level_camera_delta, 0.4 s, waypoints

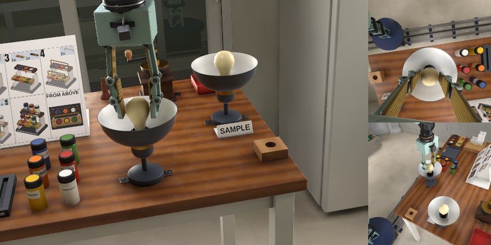R -148 508 1105, 0 100 0, -99 0 11, 66. Camera 703, -3 45 89, 100 7 0

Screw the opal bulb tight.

R500500500500494500484
